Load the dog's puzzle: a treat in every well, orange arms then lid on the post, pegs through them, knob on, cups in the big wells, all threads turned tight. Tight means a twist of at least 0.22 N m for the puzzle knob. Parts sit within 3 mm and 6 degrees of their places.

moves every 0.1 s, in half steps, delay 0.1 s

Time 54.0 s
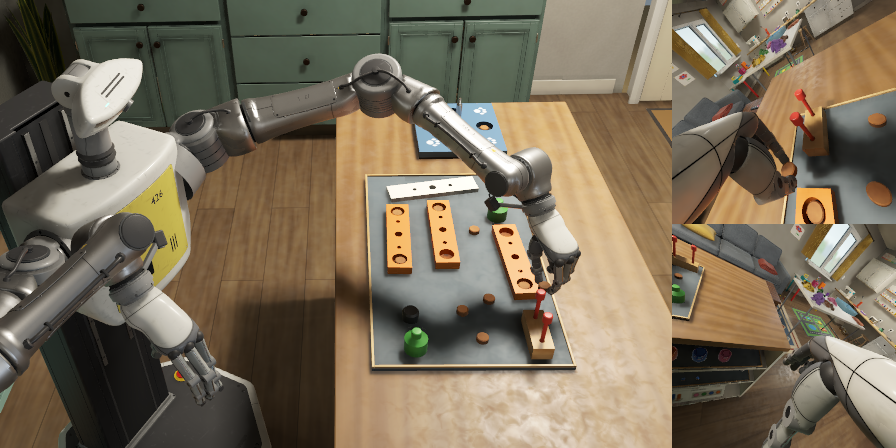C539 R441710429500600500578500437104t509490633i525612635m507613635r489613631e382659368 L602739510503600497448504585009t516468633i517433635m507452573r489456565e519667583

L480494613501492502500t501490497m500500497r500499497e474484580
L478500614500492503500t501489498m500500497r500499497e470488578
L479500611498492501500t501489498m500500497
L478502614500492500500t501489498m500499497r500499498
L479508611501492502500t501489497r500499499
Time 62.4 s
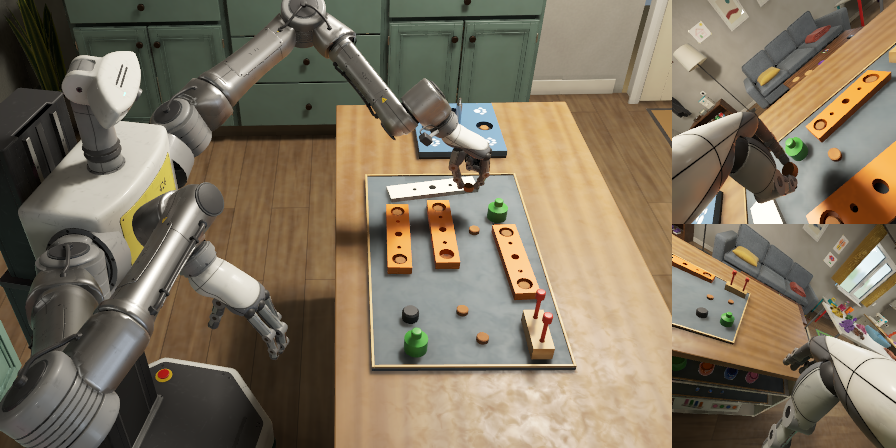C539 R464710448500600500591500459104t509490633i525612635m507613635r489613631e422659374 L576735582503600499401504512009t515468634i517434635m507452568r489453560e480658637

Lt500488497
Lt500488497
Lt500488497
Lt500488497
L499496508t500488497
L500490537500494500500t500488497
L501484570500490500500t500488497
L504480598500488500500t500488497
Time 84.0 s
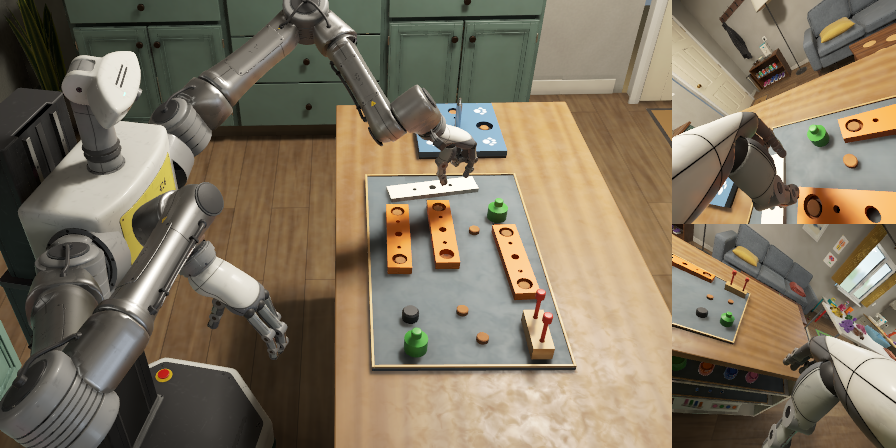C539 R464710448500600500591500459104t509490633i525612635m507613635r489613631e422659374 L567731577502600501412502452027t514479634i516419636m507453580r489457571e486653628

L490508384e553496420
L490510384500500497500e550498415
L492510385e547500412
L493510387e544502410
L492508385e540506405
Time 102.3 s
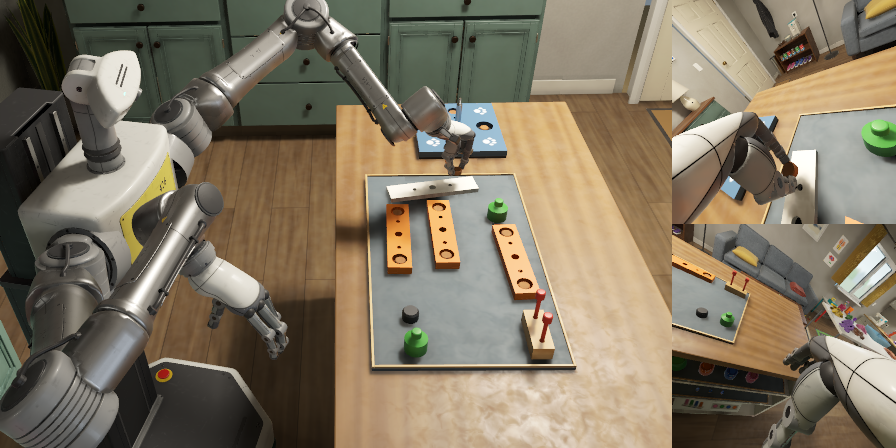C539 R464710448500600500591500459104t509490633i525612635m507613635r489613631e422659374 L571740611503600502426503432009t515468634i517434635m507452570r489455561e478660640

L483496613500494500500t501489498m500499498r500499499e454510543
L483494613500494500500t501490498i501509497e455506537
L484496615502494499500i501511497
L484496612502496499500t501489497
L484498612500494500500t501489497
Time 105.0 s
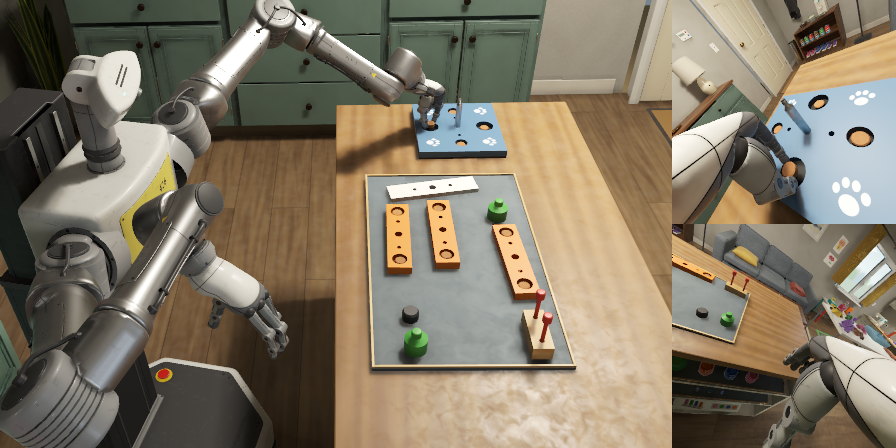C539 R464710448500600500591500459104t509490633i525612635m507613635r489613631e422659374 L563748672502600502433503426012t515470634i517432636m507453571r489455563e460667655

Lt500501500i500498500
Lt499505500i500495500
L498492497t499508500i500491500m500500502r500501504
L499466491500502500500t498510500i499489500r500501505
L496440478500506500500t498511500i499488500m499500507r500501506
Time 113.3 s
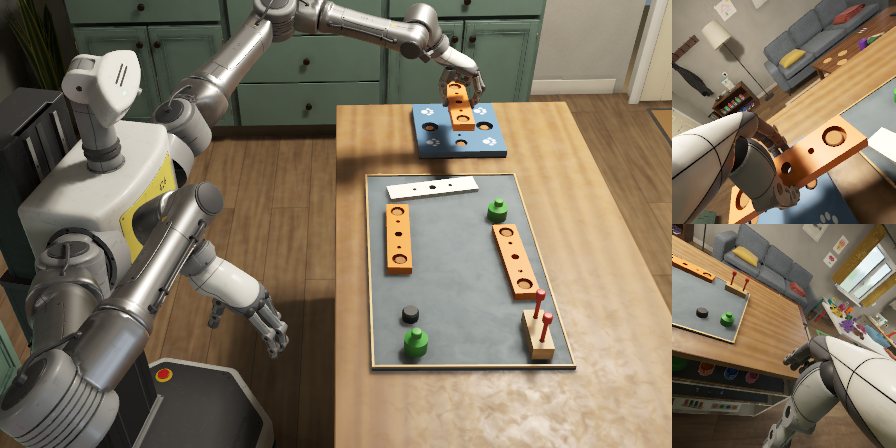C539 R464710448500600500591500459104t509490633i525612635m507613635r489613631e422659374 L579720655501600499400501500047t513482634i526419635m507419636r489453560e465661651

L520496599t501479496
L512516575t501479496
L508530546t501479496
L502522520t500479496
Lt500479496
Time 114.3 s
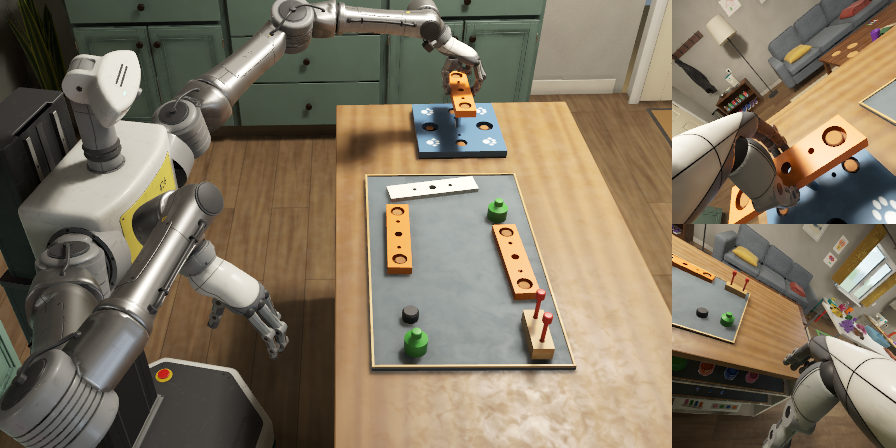C539 R464710448500600500591500459104t509490633i525612635m507613635r489613631e422659374 L582725673502600500400502499047t513482634i526419635m507419636r489453560e473666647

L498512497t500479496
L498522497t500479496
L496534498t500479496
L496542498t500479496
L496546498t500479496e509514496
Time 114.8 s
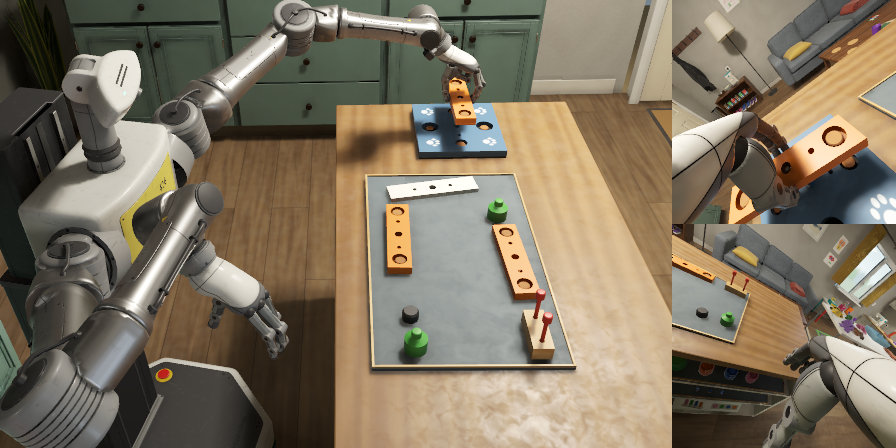C539 R464710448500600500591500459104t509490633i525612635m507613635r489613631e422659374 L582733672501600501400501498047t513482634i526419636m507419636r489453560e473669647

L498546497t500479496e513514493
L498546497t500479496e514518495
L496544498t500479496e512520496
L496538498t500479496
L496528498t500480496
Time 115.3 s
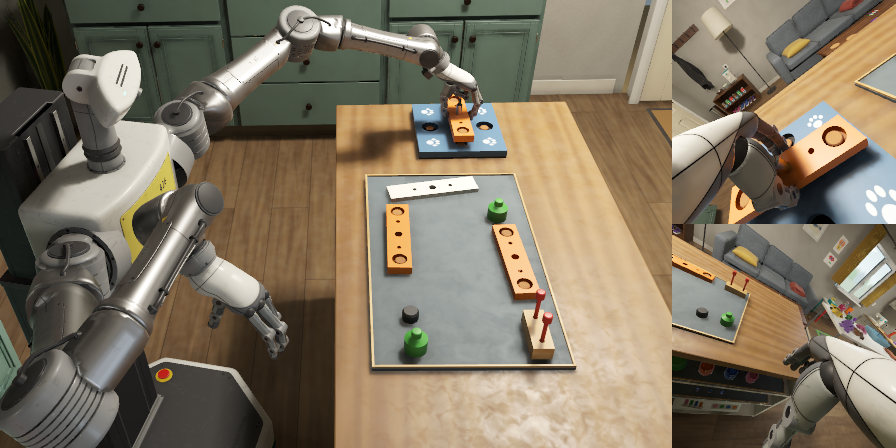C539 R464710448500600500591500459104t509490633i525612635m507613635r489613631e421659374 L582745672501600500400501498047t513482634i526419636m507419636r489453560e475673647

L499512498t500480496
Lt500479496
Lt500479496
L496496498t500479496
Lt500484497i500507499m499508498
L496498498t500495500i500502500m500503500
L498498497t500501500i500499500m500499500
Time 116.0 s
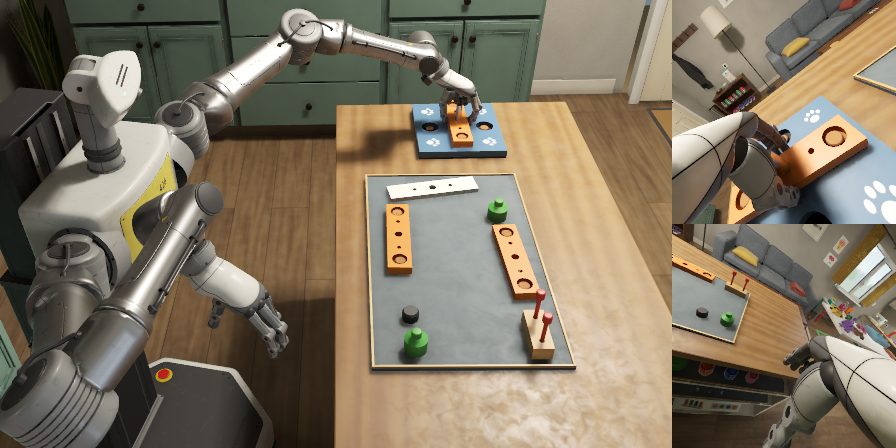C539 R464710448500600500591500459104t509490633i525612635m507613635r489613631e421659374 L582747672501600500400501498048t513482634i526419636m507419636r489453560e476674647

hold
Li500499500m500499500
Lt500500499i500499500m500499500
Lt500502500i500497500m500497500
Lt499506500i500494500m500493500r500501503
Lt499508500i500491500m500491500r500503506
Lt499508500i500490500m500490500r500503507
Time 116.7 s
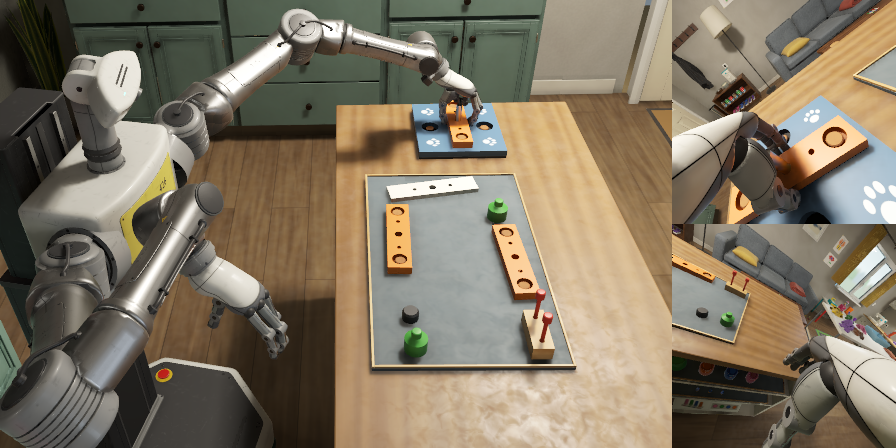C539 R464710448500600500591500459104t509490633i525612635m507613635r489613631e422659374 L582747672501600500400501498059t512488634i526413636m507413636r489454562e476674647

L497494500r500502507
L497472500500506500500t500502500m500497499r500501505
L496446498500512500500
L495432496500524500500
L497432495500534500500r500500501
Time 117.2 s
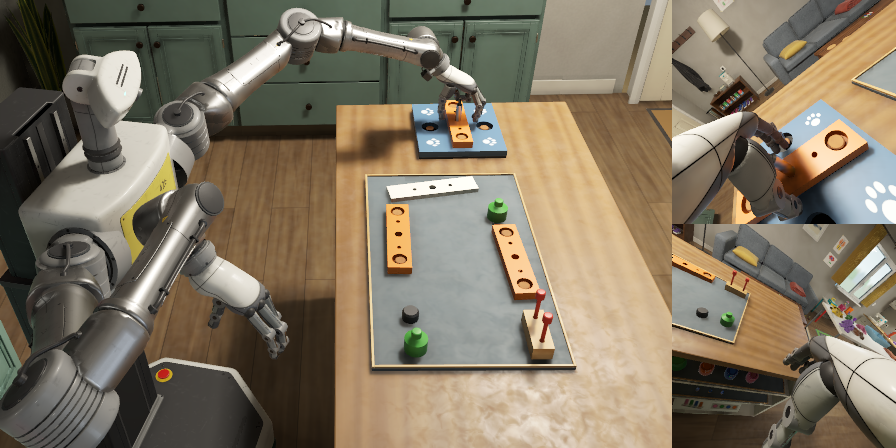C539 R464710448500600500591500459104t509490633i525612635m507613635r489613631e422659374 L582741672501600500400501504072t511494634i526405636m507405635r489457571e475672647

L494436492500538500500
L492440486500538500500
L487442475500540500500
L483448466500540500500e524488478
L480456458500540500500e511486485
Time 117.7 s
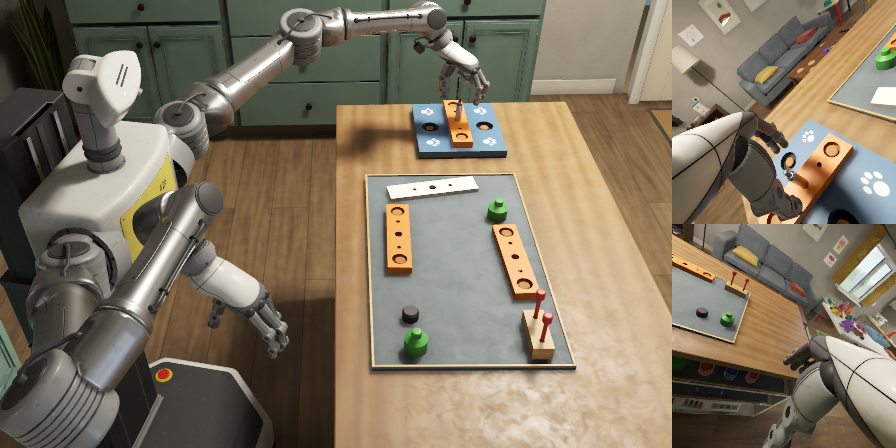C539 R464710448500600500591500459104t509490633i525612635m507613635r489613631e421659374 L581726669502600501407501537073t511494634i526405636m507405635r489457571e478671644

L477464450498540501500
L475478444500540503500
L474490443500538503500
L472498441498538501500
L471504439498540501500
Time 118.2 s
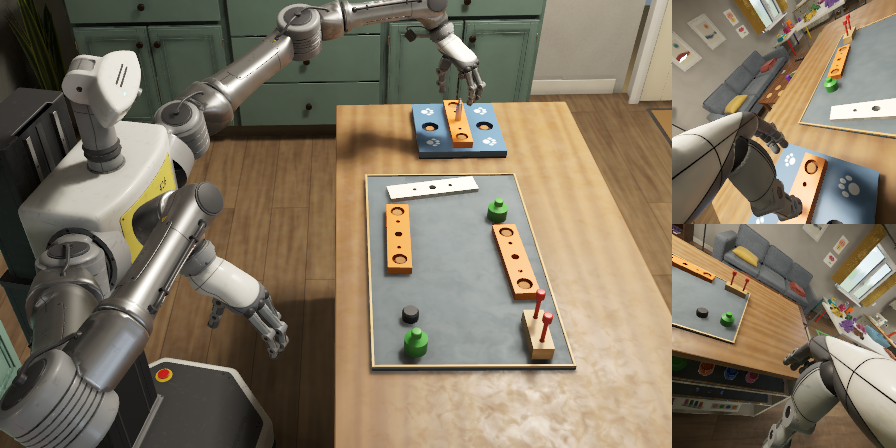C539 R464710448500600500591500459104t509490633i525612635m507613635r489613631e422659374 L576720656501600500425501566073t511494634i526405636m507405635r489457571e476669645

L472508441500540500500
L472508441498540501500
L472508441498540501500e510500493
L472510441498540501500
L472508441501538502500
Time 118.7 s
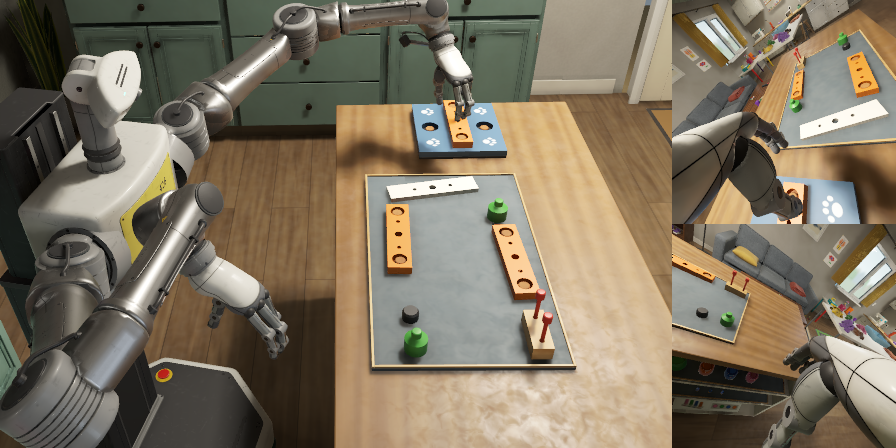C539 R464710448500600500591500459104t509490633i525612635m507613635r489613631e422659374 L569722642502600500453501588073t511494634i526405636m507405635r489457571e476669646

L472510441500538503500
L474508443498540501500
L474510443498540501500
L472510441500540500500
L474508440500538500500
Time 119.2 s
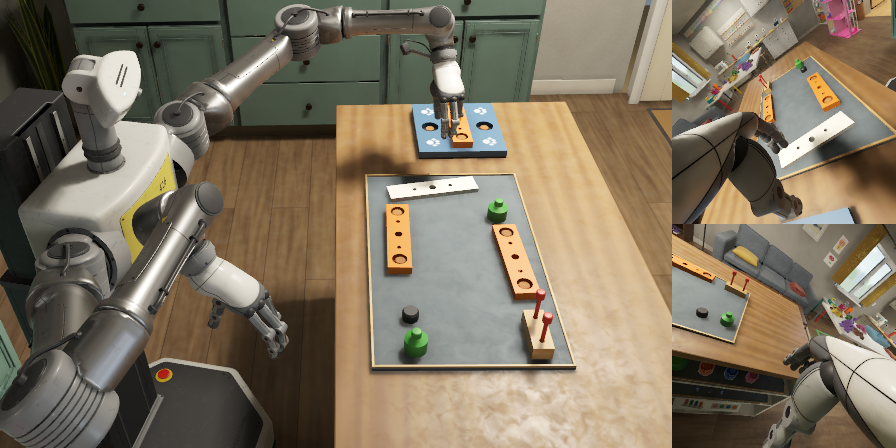C539 R464710448500600500591500459104t509490633i525612635m507613635r489613631e422659374 L563725627501600499485501599073t511494634i526405636m507405635r489457571e477670645

L475508441500538503500e520500480
L474508443500540503500
L474508443498540501500
L474508443500540500500
L474508443500538500500
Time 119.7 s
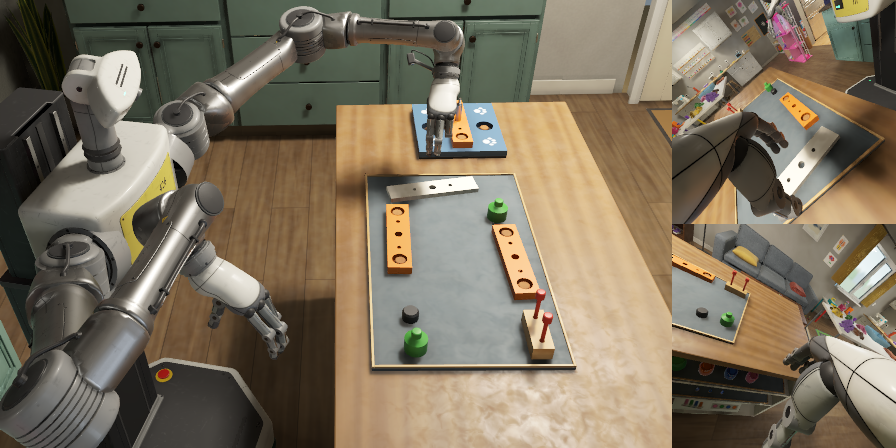C539 R464710448500600500591500459104t509490633i525612635m507613635r489613631e422659374 L557728613500600499520501598073t511494634i526405636m507405635r489457571e481671642

L474508443500538500500
L474508443500538503500
L475508441500538503500e529504472
L476508443500538500500e525498473
L474508443500540500500
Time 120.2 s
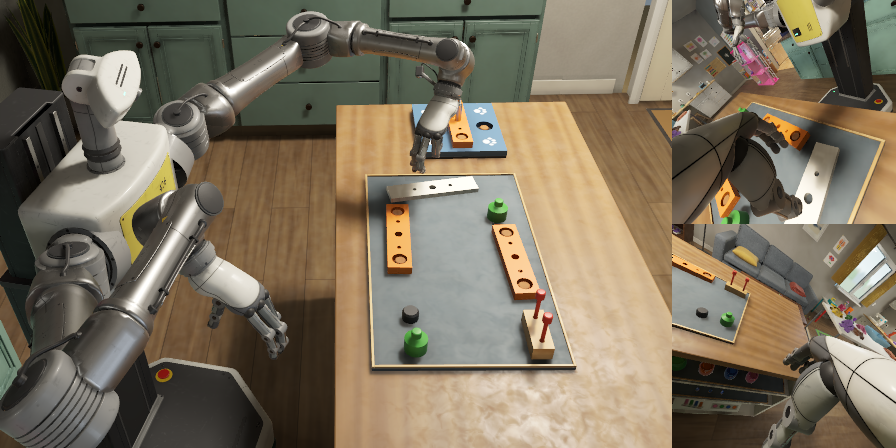C539 R464710448500600500591500459104t509490633i525612635m507613635r489613631e422659374 L551731598500600499552501585073t511494634i526405636m507405635r489457571e485671637

L472508444500540500500
L474508443500538503500
L475508444500538503500
L476508443500538500500
L475510444500538500500e527504466
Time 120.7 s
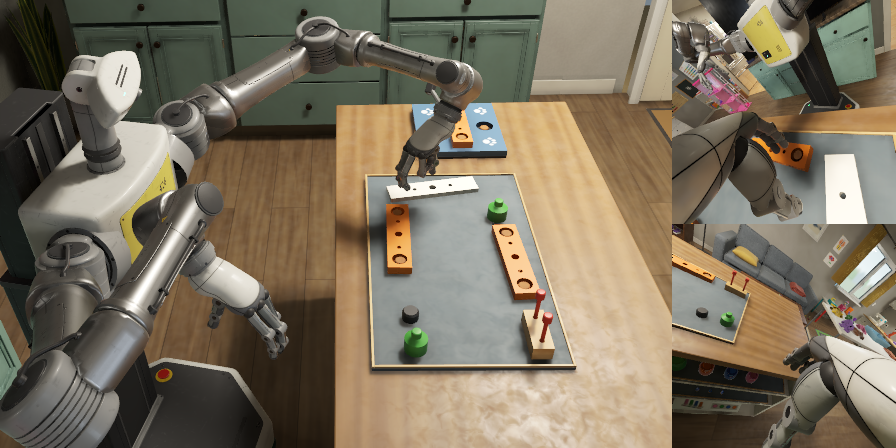C539 R464710448500600500591500459104t509490633i525612635m507613635r489613631e422659374 L545733584499600499578501562073t511494634i526405636m507405635r489457571e491673631

L474508443500540500500e528504463
L474510443500540500500e528504460
L475512444500538500500
L476514446501538502500
L475514444500538500500
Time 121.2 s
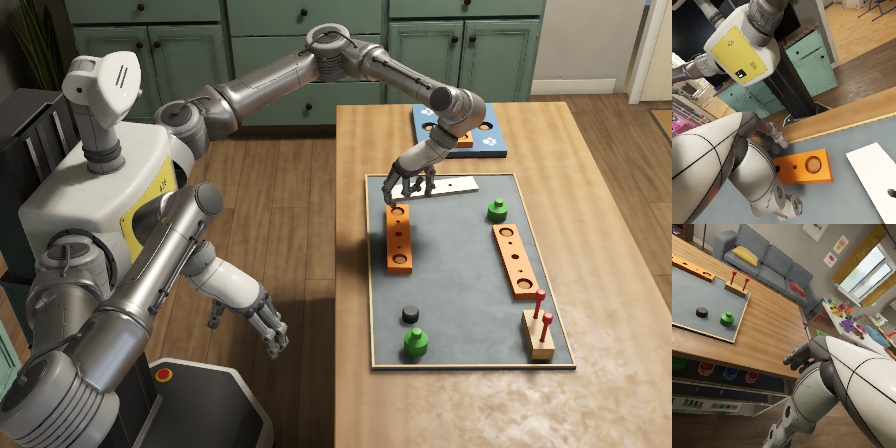C539 R464710448500600500591500459104t509490633i525612635m507613635r489613631e422659374 L539737569499600500595501532073t511494634i526405636m507405635r489457571e497674622

L476520446500538500500
L477526450498538501500
L482536461498532501500e524518461
L487540475500524500500
L492528489500514500500
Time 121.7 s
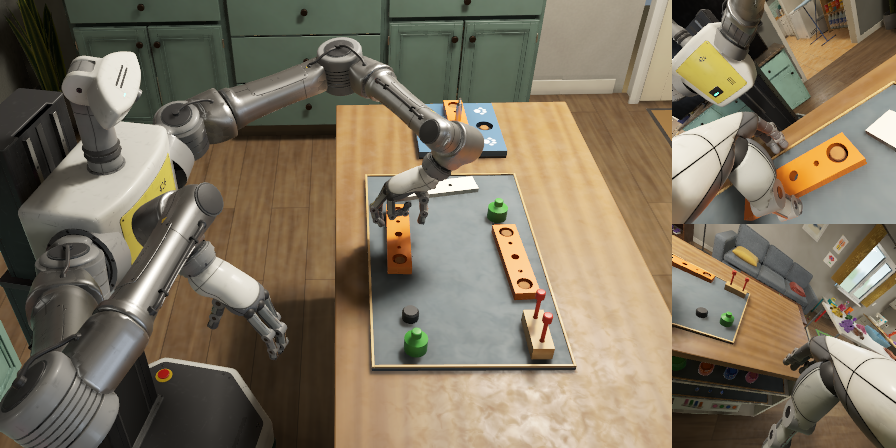C539 R464710448500600500591500459104t509490633i525612635m507613635r489613631e422659374 L534744557498600500600502500073t511494634i526405636m507405635r489457571e503678614

L495510496500506500500
hold
hold
L498512501500498500500t500498500i500501500m499502500
L500526503t501495500i500504500m499505500
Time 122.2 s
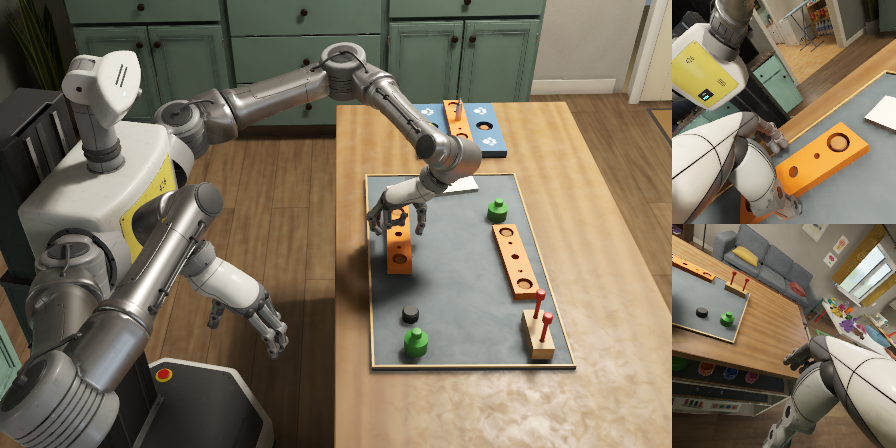C539 R464710448500600500591500459104t509490633i525612635m507613635r489613631e422659374 L534746556498600500600502496073t511494634i526405636m507405635r489457571e504679613

L500528503t501492500i500508500m500509500
L498520501t502490500i500510500m500510500
Lt502489500i500511500m500511500
L496502501t500499500i500501500m500501500
Lt500494499i499503499m500503499r500500499
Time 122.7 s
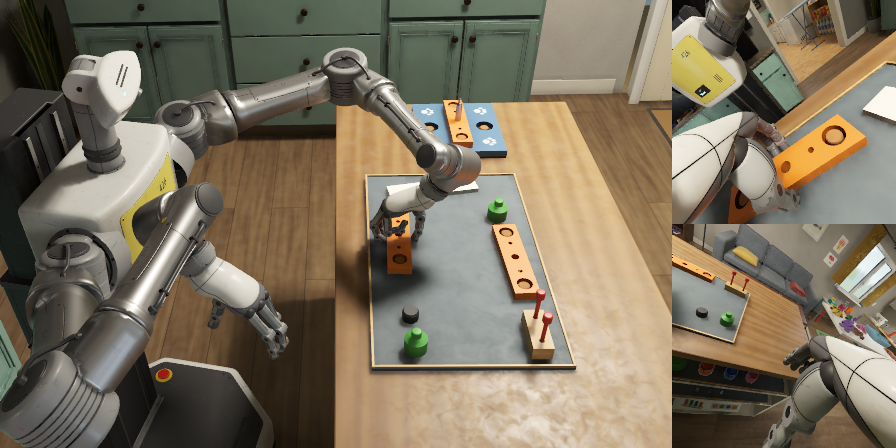C539 R464710448500600500591500459104t509490633i525612635m507613635r489613631e422659374 L534752556498600500600502497050t513483634i526417636m507417635r489457571e504682613

Lt501486498i499505499m500506498r500500497
Lt501480497i499509499m500509498
L498494501500498500500t501483497r500500497
L501474504500492500500t501481497i499511499m500512498r500500497
L503454510500486500500t501481496r500500497
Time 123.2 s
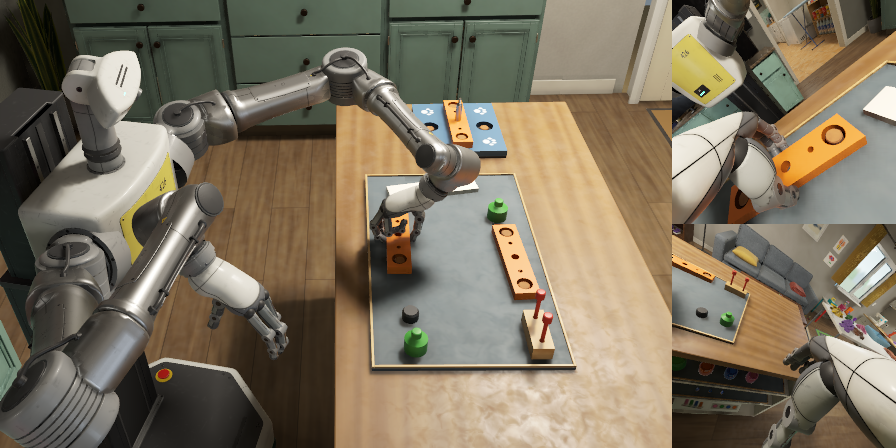C539 R464710448500600500591500459104t509490633i525612635m507613635r489613631e422659374 L534751556498600500600502498047t514480634i525417635m507417635r489457568e504681613

L506446523499474498500t501481496r500500497
L511454532500466500500t501480496r500499497e481476528
L515462541500462500500t501480496r500499497e481476528
L516468543500462500500t501480496r500499497
L518472546500460500500t501480496
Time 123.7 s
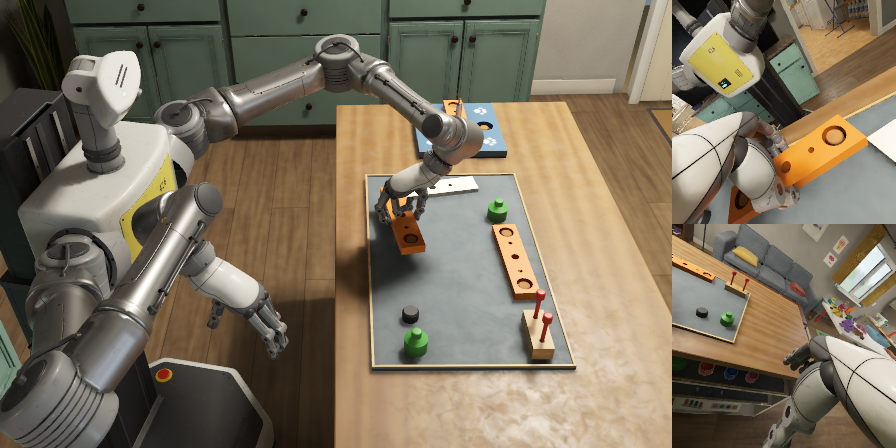C539 R464710448500600500591500459104t509490633i525612635m507613635r489613631e422659374 L537740563499600500597501523047t513481634i525418636m507418635r489456563e498675621

L518478549500460500500t501480496r500499498
L519482550500462500500t501480496i500509498
L519484550500462500500t501480496r500498499
L519486550499462498500t501480496
L519486550499462498500t501480496m499511497e478494528
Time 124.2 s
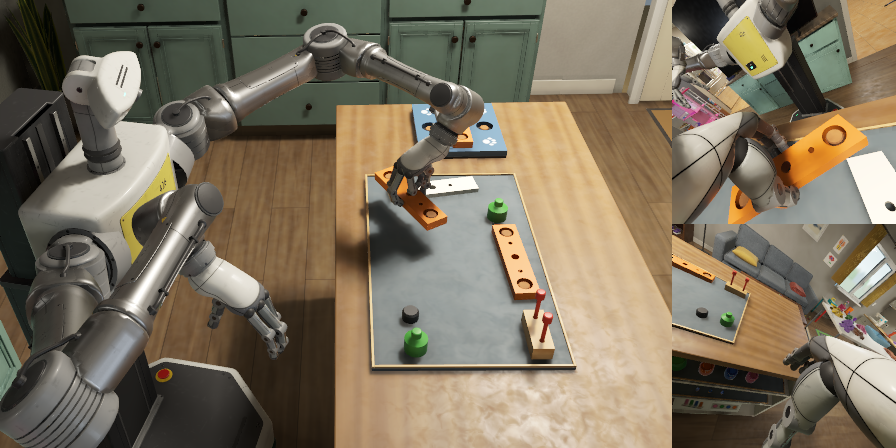C539 R464710448500600500591500459104t509490633i525612635m507613635r489613631e421659374 L542736576498600499583502555047t513481634i526418635m507418635r489454560e492674631

L517486552500462500500t501480496e480492524
L519486550500460500500t501480496e479490522
L519488550500462500500t501480496
L520486552500462497500t501480496
L519488550500462497500t501480496
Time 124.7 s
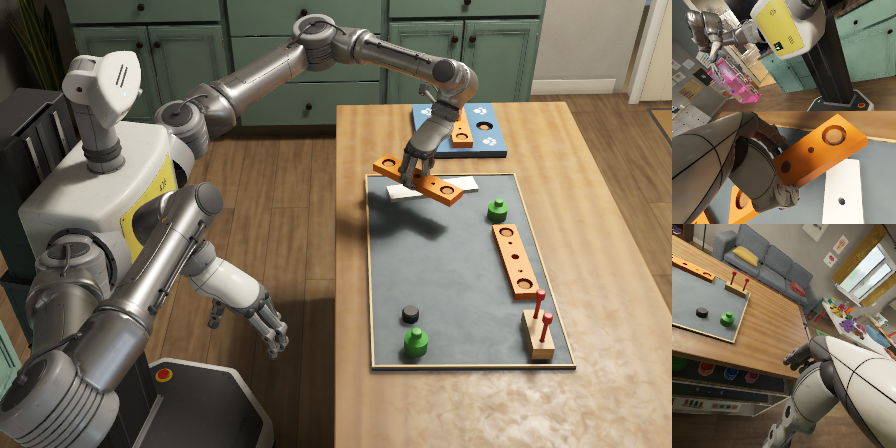C539 R464710448500600500591500459104t509490633i525612635m507613635r489613631e422659374 L547733589499600498560502580047t513481634i526418635m507418635r489453560e485672637

L519486550500460500500t501480496
L519486550500462500500t501480496
L519488550500462500500t501480496
L517488552502462499500t501480496
L518486549500460497500t501480496e482490516
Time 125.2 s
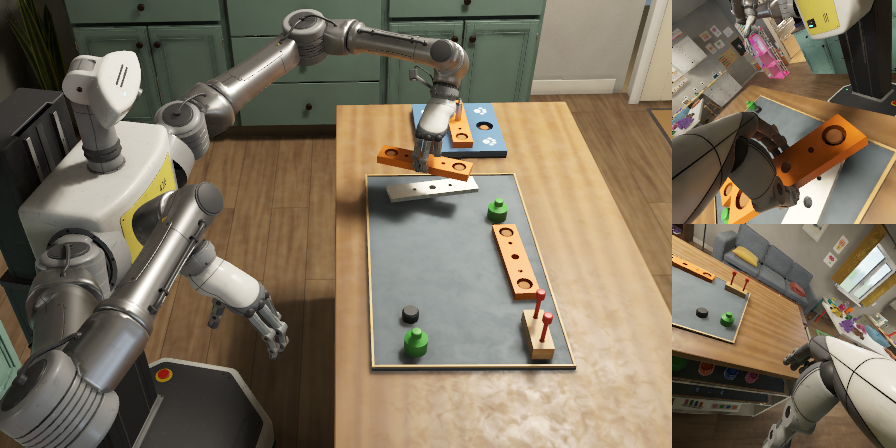C539 R464710448500600500591500459104t509490633i525612635m507613635r489613631e422659374 L553731602499600498529502596047t513481634i526418635m507418635r489453560e479671643

L518484549500462497500t501480496
L518486549499462498500t501480496
L519488550500462500500t501480496
L519488550500460500500t501480496
L519486550502460499500t501480496
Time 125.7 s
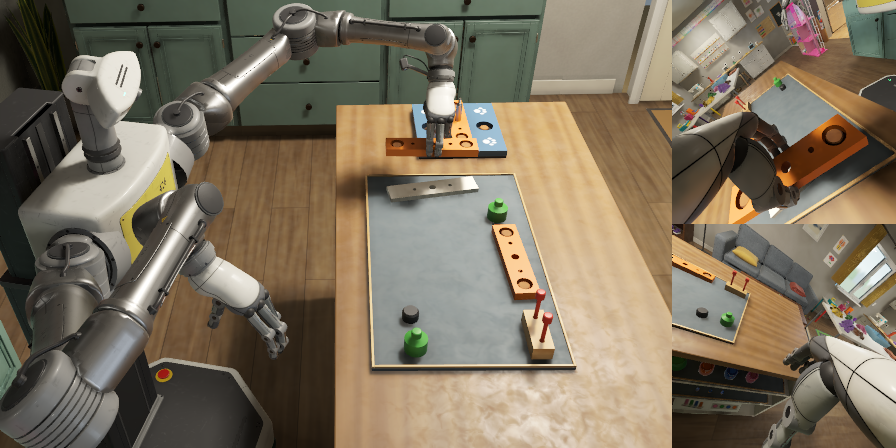C539 R464710448500600500591500459104t509490633i525612635m507613635r489613631e422659374 L558728615500600498495502600047t513481634i526418635m507418635r489453560e474670647

L518486549502462499500t501480496
L518486549502462499500t501480496
L518486549500462497500t501480496
L518486549499462498500t501480496e489490505
L518486549500462500500t501480496
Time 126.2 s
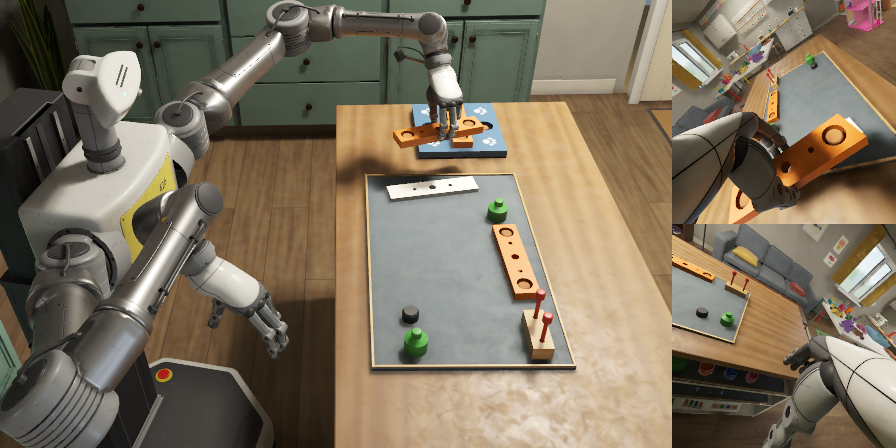C539 R464710448500600500591500459104t509490633i525612635m507613635r489613631e422659374 L564725628501600498461502592047t513481634i526418635m507418635r489453560e470668650

L519484548502462499500t501480496
L519486548502460499500t501480496
L518486549500460497500t501480496
L518486549500462497500t501480496
L518484549502462499500t501480496
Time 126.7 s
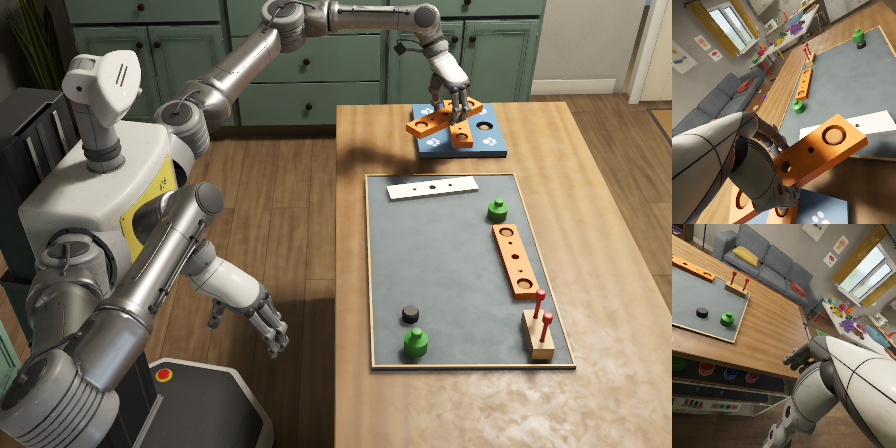C539 R464710448500600500591500459104t509490633i525612635m507613635r489613631e422659374 L569723642501600498432502573047t513481634i526418635m507418635r489453560e467667651

L519484548502462499500t501480496
L519486548502462499500t501480496
L518488549502460499500t501480496
L518488549502460499500t501480496
L518488549502462499500t501480496e510492490
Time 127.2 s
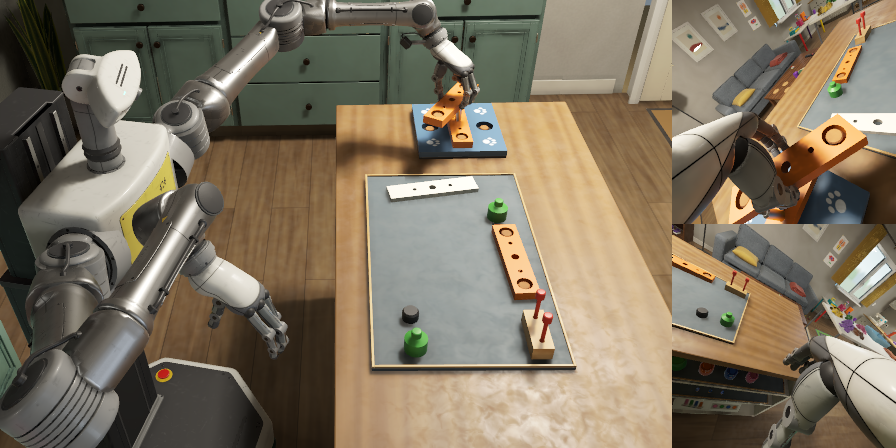C539 R464710448500600500591500459104t509490633i525612635m507613635r489613631e422659374 L574720655502600499411502546047t513481634i526418635m507418635r489453560e467667651

L519490548502462499500t501480496
L519492548502462499500t501480496
L521498549502462499500t501480496
L519504548502462499500t501480496
L514518537502468499500t501480496
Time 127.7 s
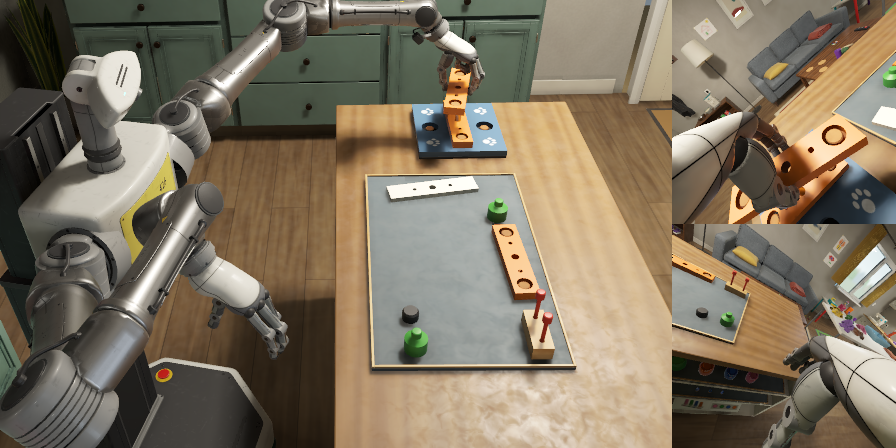C539 R464710448500600500591500459104t509490633i525612635m507613635r489613631e422659374 L580719668502600499401502514047t513481634i526418635m507418635r489453560e470666649

L509528526502476499500t501480496
L504522512502486499500t501480496i499509499
Lt501480496
Lt501480496
Lt501480497
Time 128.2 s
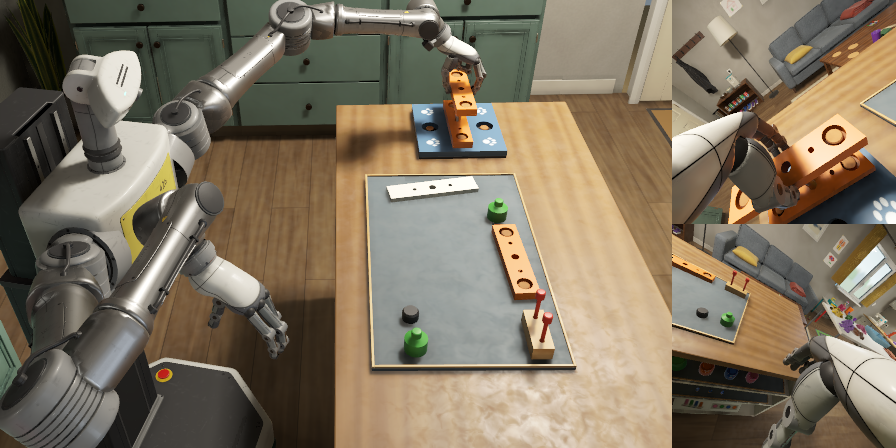C539 R464710448500600500591500459104t509490633i525612635m507613635r489613631e421659374 L582724673502600500400502499047t513481634i526418635m507418635r489453560e471668648

L496496498t501480496
Lt501480496
L496502498t501480496
L498508497498500501500t501480496
L498516497t501480496
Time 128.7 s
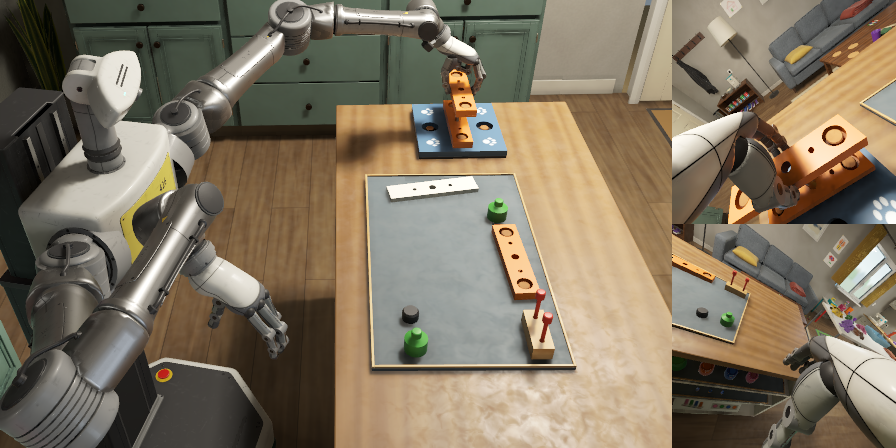C539 R464710448500600500591500459104t509490633i525612635m507613635r489613631e421659374 L582725673502600500400502499047t513481634i526418635m507418635r489453560e472668649

L498522497t501480496
L498530497t501480496
L497538500t501480496
L497544500t501480496
L496546498t501480496e514512495
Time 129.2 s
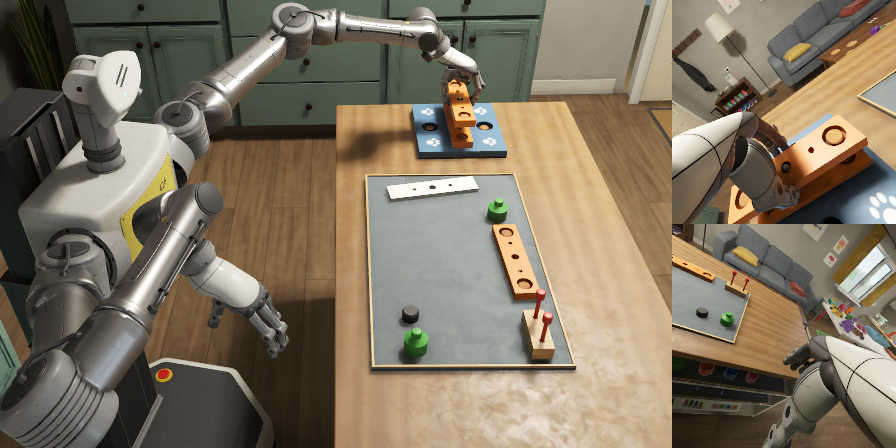C539 R464710448500600500591500459104t509490633i525612635m507613635r489613631e421659374 L582734673502600500400502499047t513481634i526418635m507418635r489453560e473672649

L498542497t501480496e513512493
L498532497t501480496
L496520498t501480496
L496508498t501480496
Lt501480496
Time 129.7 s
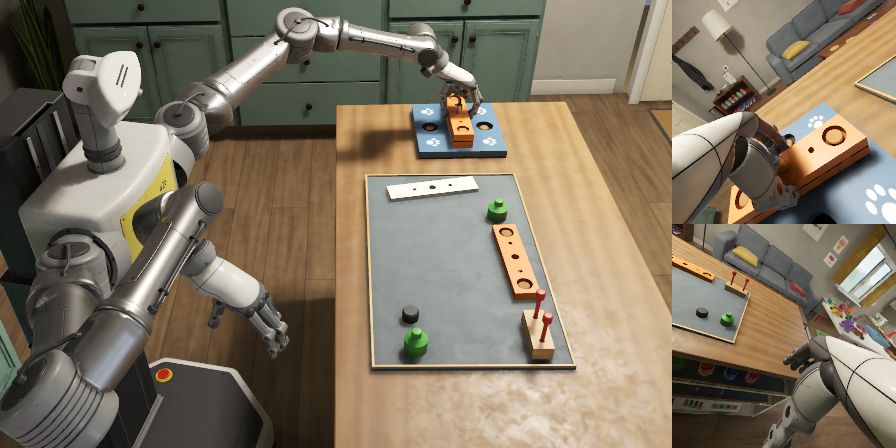C539 R464710448500600500591500459104t509490633i525612635m507613635r489613631e421659374 L582743672502600500400502499047t513481634i526418635m507418635r489453560e474674649

Lt501480496
Lt501480496
Lt501480496
Lt501480496
L497494495t501480496
L497492495t501480496
Lt501480496
Lt501480496
Lt501480496
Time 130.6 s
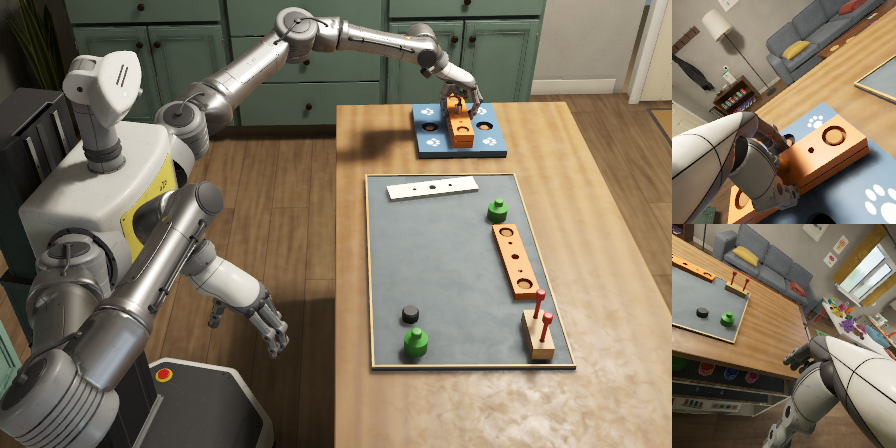C539 R464710448500600500591500459104t509490633i525612635m507613635r489613631e421659374 L582742672502600500400502499047t513481634i526418636m507418635r489453560e473673649

L496496498t501485498i499507499m500508498
L496498498t500495500i500502500m500503500
L496500498t500501500i500499500m500499500
L496500498501500502500
Lt500501500i500499500m500499500
Li500499500
Lt500503500i500497500m500497500
Lt499505500i500494500m500493500r500501503
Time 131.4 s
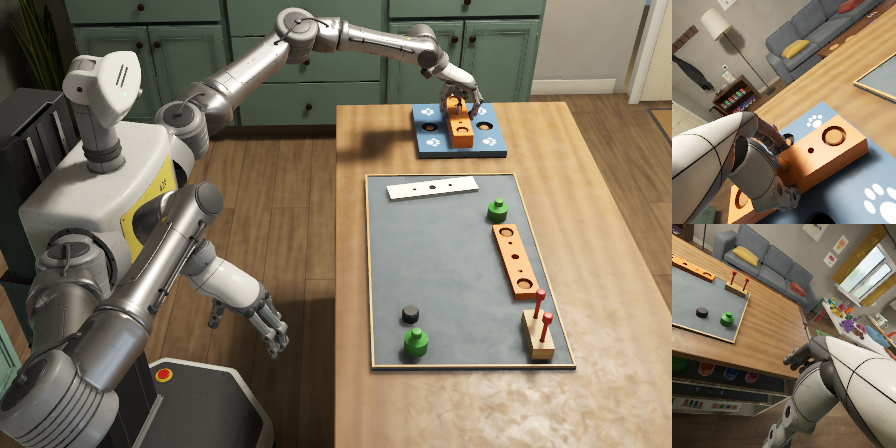C539 R464710448500600500591500459104t509490633i525612635m507613635r489613631e421659374 L582743672501600500400501499052t513484634i526415636m507415636r489453560e474674649

Lt499508500i500491500m500490500r500501506
L499496498t499508500i500491500m500491500
L499492498r500501506
L498468494r500502505
L498440487r500502504
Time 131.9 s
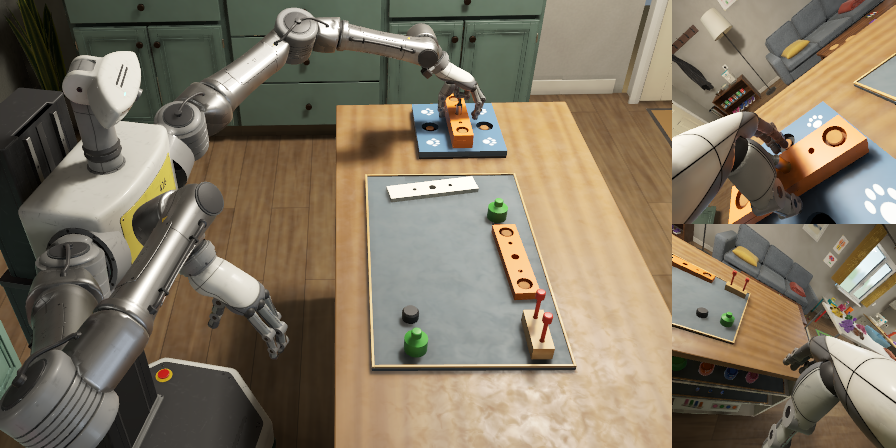C539 R464710448500600500591500459104t509490633i525612635m507613635r489613631e421659374 L582741672501600500400501499072t511493634i526405636m507405636r489456569e473673649

L500422463
L504424433500498500500r500500501
L506448409r500500501
L507476397e499474491
L510496390e506482488
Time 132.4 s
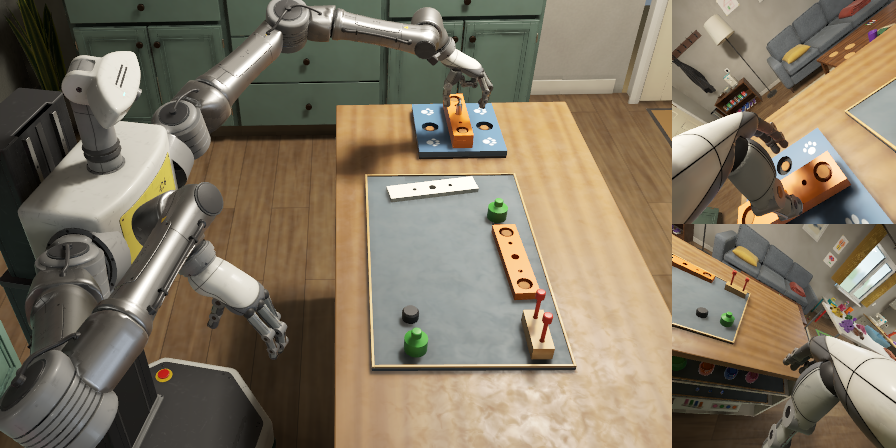C539 R464710448500600500591500459104t509490633i525612635m507613635r489613631e422659374 L584727655501600500400501498073t511493634i526405636m507404636r489457571e470665649

L510504387500500500500e514488485
L507508387e522492482
L507510387e524492478
L508510388499500498500e529494475
L507510389
